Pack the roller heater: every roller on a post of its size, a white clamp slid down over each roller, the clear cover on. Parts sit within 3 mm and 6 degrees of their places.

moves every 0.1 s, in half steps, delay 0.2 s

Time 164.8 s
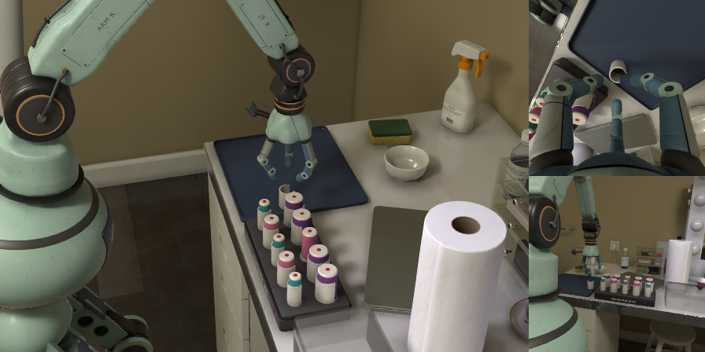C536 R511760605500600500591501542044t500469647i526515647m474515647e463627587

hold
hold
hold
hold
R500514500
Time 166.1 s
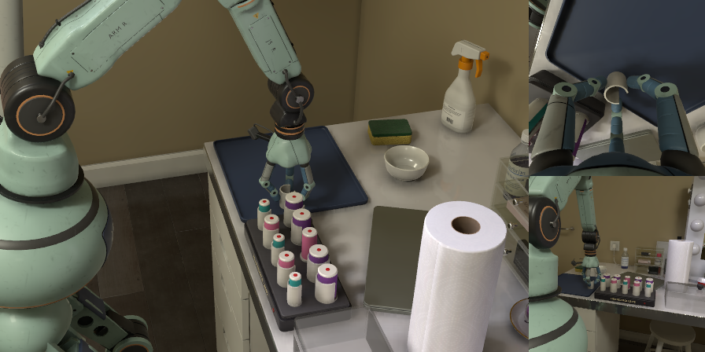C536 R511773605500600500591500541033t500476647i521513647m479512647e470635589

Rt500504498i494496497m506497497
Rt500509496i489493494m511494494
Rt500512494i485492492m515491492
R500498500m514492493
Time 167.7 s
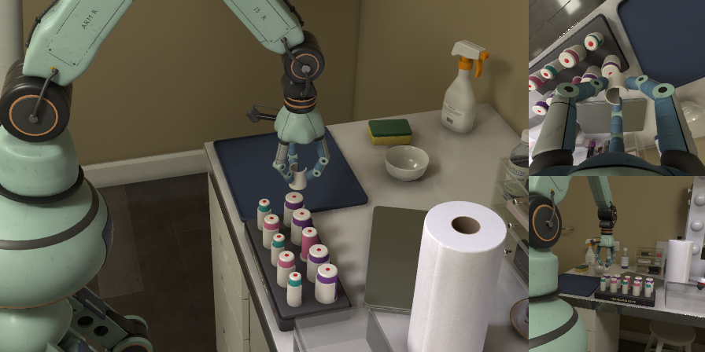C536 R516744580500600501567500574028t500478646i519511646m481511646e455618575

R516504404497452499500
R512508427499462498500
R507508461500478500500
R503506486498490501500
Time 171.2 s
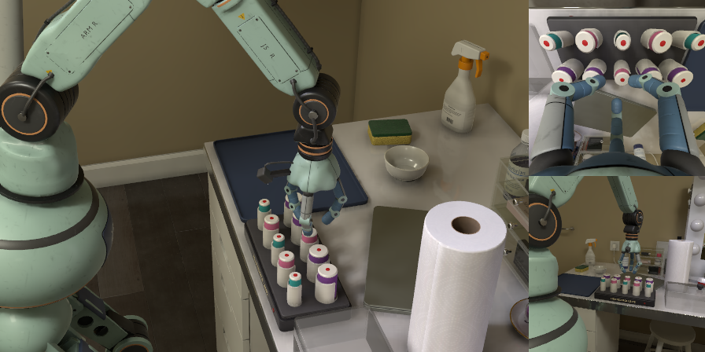C536 R521746550500600500527500596039t500472647i524514647m476514647e461623562

R528500368
R527500367
R527500367499502498500
R527502367
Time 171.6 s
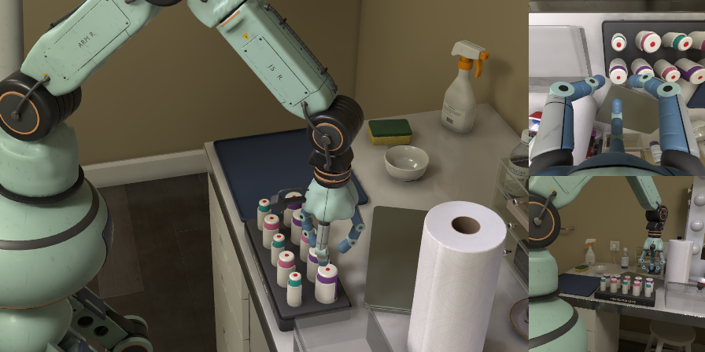C536 R527744522499600501527500596040t500472647i524514647m476514647e463626550

R527502367
R528500368
R525500372
R522504393
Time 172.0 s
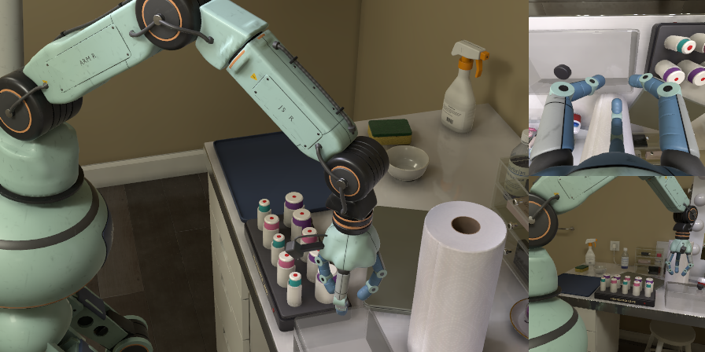C536 R533744493500600501528499596040t500472647i524514647m476514647e468637535

R517508417
R511508453
R504506484
hold
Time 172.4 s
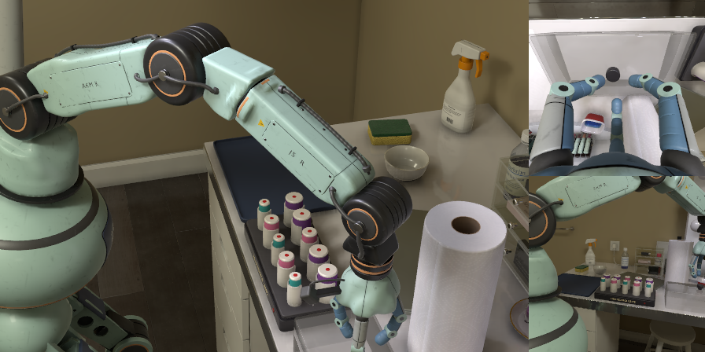C536 R537745472500600501528500596040t500472647i524514647m476514647e471652522

hold
hold
hold
hold
R498518501
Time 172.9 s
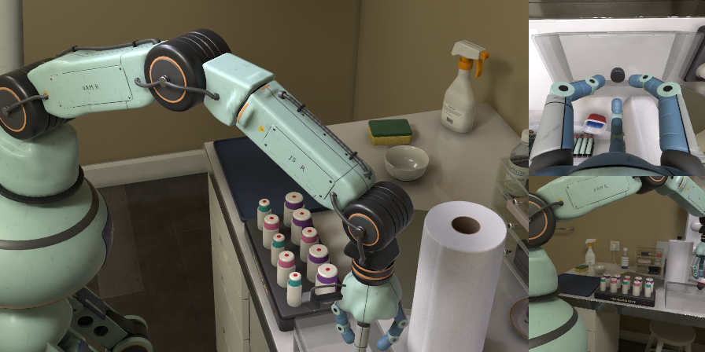C536 R537745471500600500528500596040t500472647i524514647m476514647e471654520

R497536502500498500500
R498550501
R500554500t500505500i495497500m504497500
R500542500
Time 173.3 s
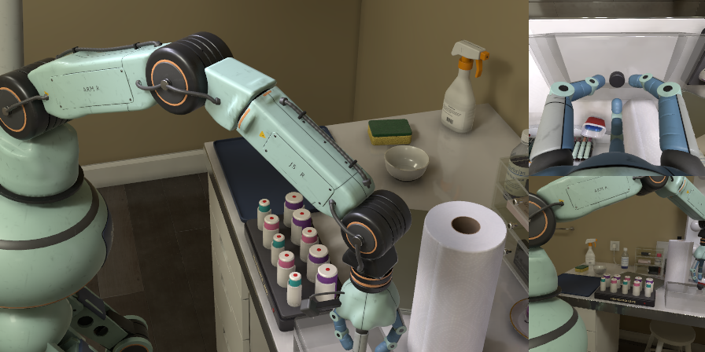C536 R537750471500600500527500596040t500472647i524514647m476514647e472655520

R498524501t500505500m504497500
R498510501t500505500i495497500m505498500
Rt500505500i495497500m505498500
Rt500505500
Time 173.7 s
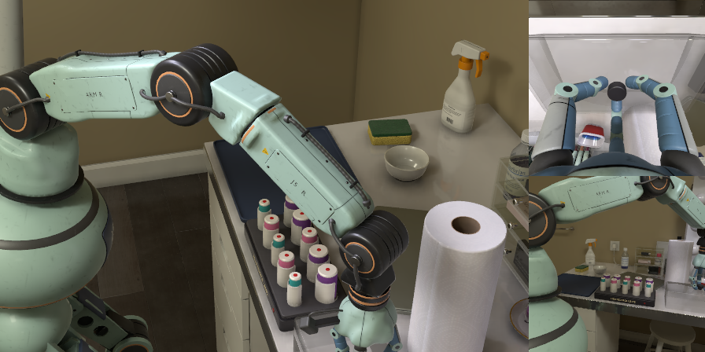C536 R537758471500600500527500596030t500477647i520511647m480511647e473660519

Rt500501500i499500500m501500500
Rt500508496i489494495m511494495
Rt500516492i480488488m520488488
Rt500522488i473484482m527484482
Rm526485483
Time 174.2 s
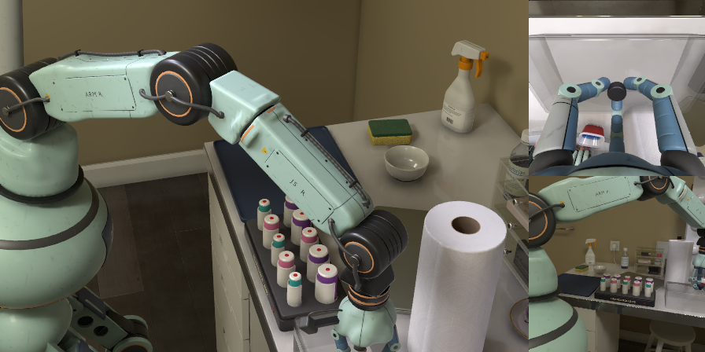C536 R536758471500600500527500596023t500481647i517510647m483510647e473660519

R500498500t500520489i475485483
R500482500
R500460500
R500426500
R499400503
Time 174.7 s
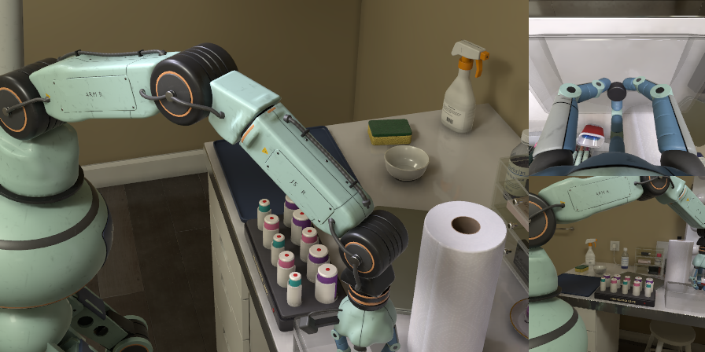C536 R536757471500600500527500596021t500481646i516509646m483510646e473659519

R498392513
R492402529
R483430560
R476458587
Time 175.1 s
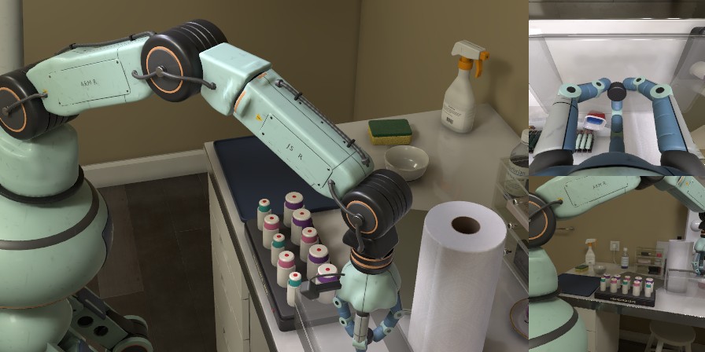C536 R536738472500600500527500596021t500481646i516509646m484510646e470649522

R472480604
R470490608
R470496608
R471496607
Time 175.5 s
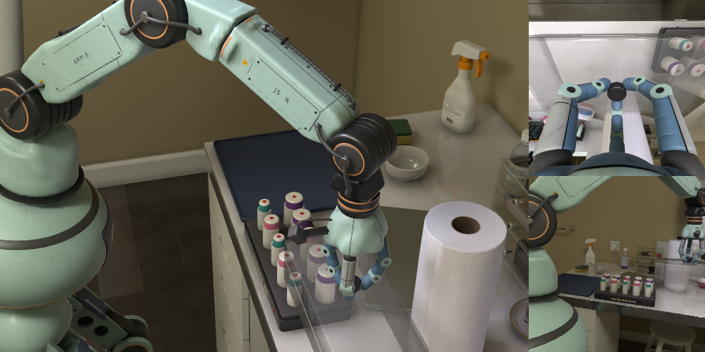C536 R532728489501600500527500596021t500481646i516509646m484510646e464633534

R470498605
R470498605
R471498607
R471498607
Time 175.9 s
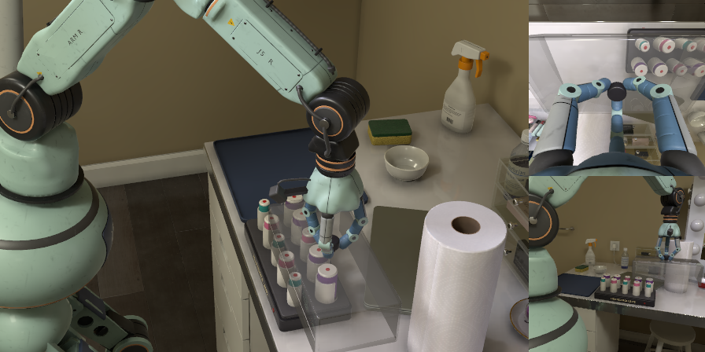C536 R525727513501600499527500596021t500481646i516509646m484510646e457622547

R470498605
R471498602
R474500591
R479504574
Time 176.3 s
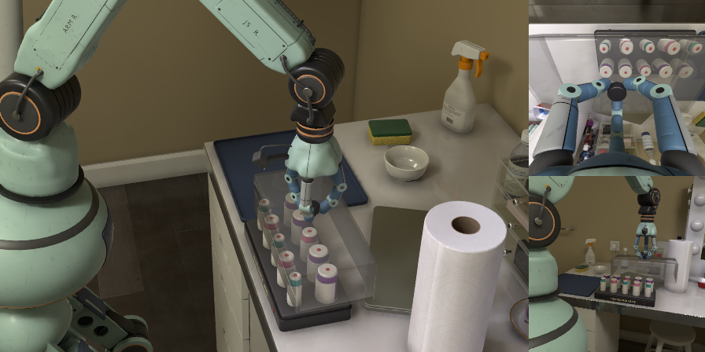C536 R518727536501600499527500596021t500481646i516509646m484510646e450615558

R489504544
R496504516
R499502503
hold
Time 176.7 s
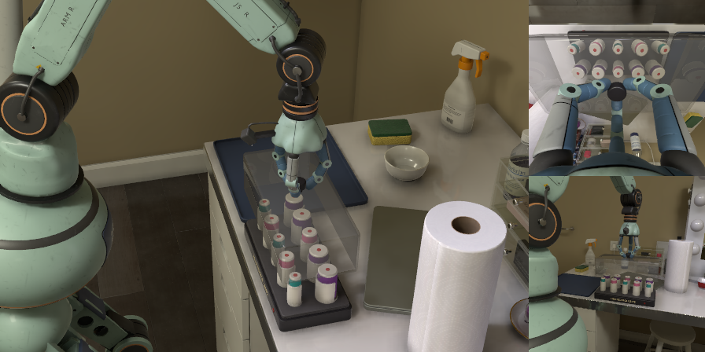C536 R514728552500600500527500596021t500481646i516509646m484510646e446612564

Rm524484484
hold
hold
R499502498
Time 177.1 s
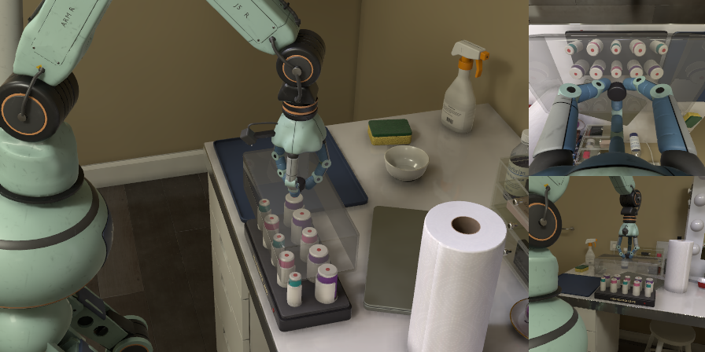C536 R514729552500600500527500596021t500481646i516509646m483510646e446612564

R497510499500502500500
R497520499
R500530500
R500542500
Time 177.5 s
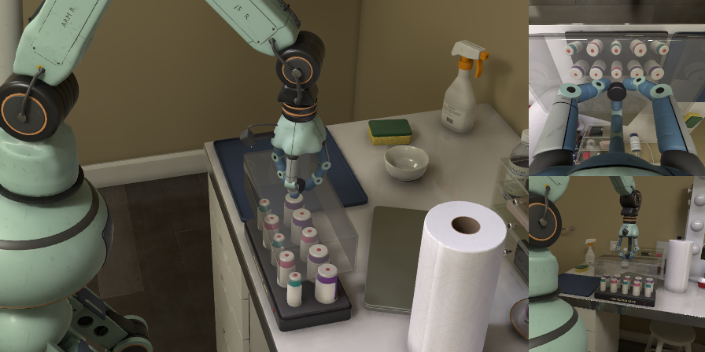C536 R514730552500600500528500596021t500481646i516509646m483509646e447612564

R500550500
R500554500
R500554500
R498544501
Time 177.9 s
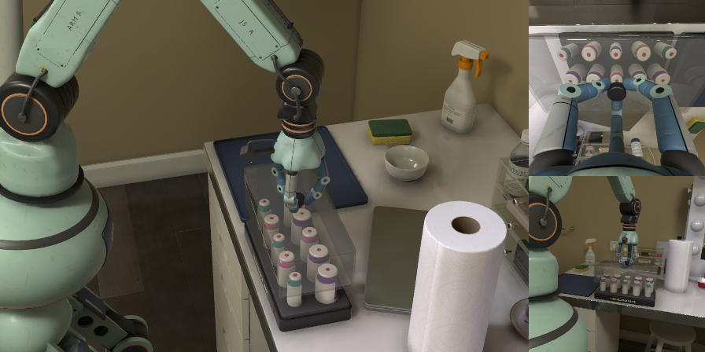C536 R514739552500600500528500596021t500481646i516509646m483509646e452616563

R498530501
R500520500
R500514500
hold
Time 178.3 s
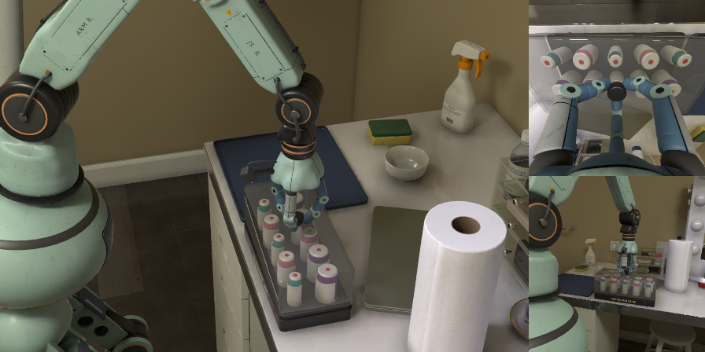C536 R514749552500600500528500596021t500481646i516509646m483509646e458620562

R500502500
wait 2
Rt500510495i487492493m513492493
R500500500t500499500i499500500m501500500
R502498499t500498500i502501500m498501500
R502494499t500496500i503502500m497502500
R502480499t500490500i509505500m491505500
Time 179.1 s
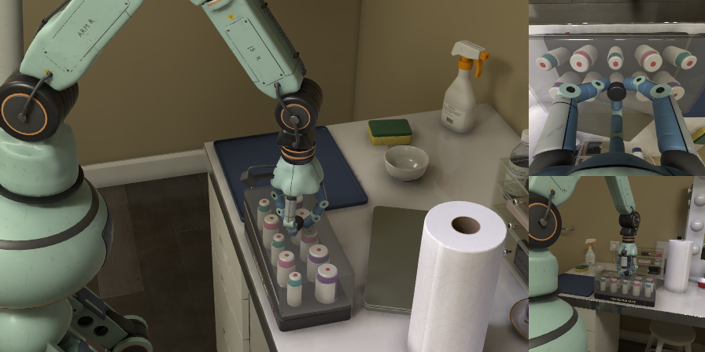C536 R514751552500600500528500596023t500480646i517509646m483510646e459621562

R500464500t500485500i515509499m486508500
R495440499i512507500m489507500
R489418497i507504500
R475408494
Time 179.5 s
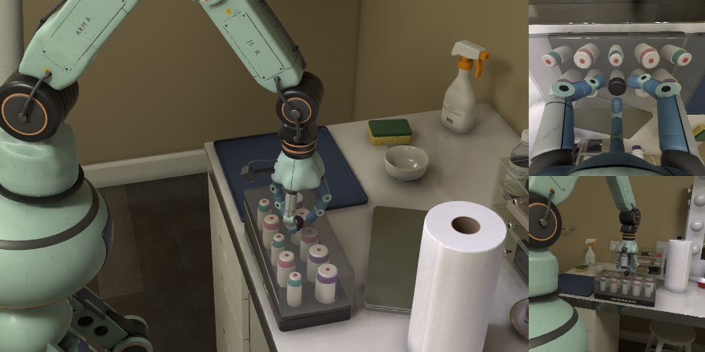C536 R514746552500600500528500596042t500470646i525514646m475514646e457619563

R459414490
R452428487
R456446489
R470470493
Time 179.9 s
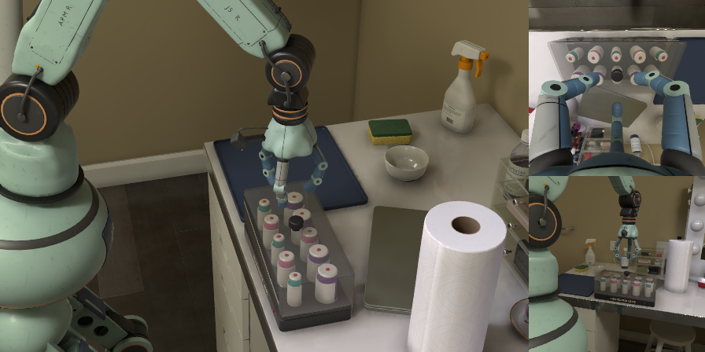C536 R508728551501600500528500596057t500464646i532518646m469518646e442610564

R486488497
hold
hold
hold
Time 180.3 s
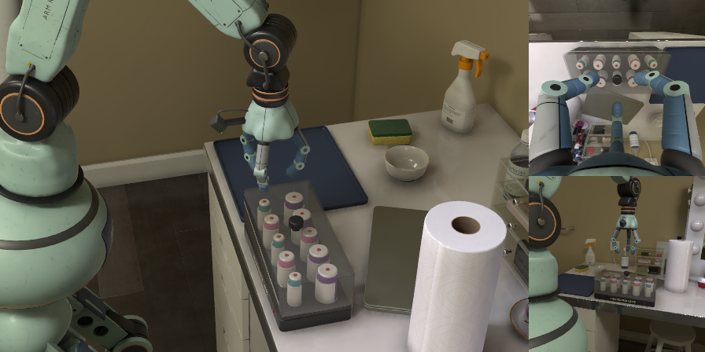C536 R502720549501600500528500596057t500463646i532518646m469518646e433606565

hold
hold
hold
hold
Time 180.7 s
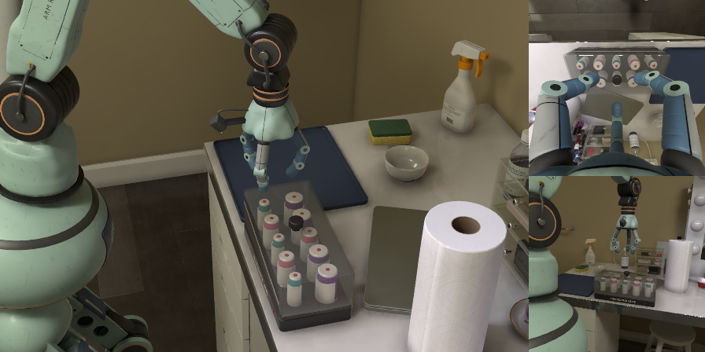C536 R502720549500600500528500596057t500463646i532518646m469518646e433606565

hold
hold
hold
hold
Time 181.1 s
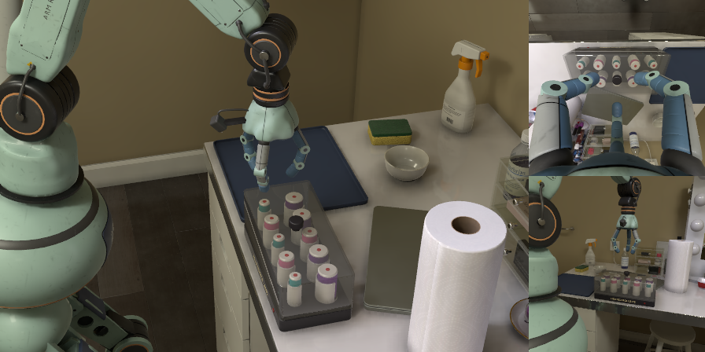C536 R502720549500600500528500596057t500463646i532518646m469518646e433606565

done
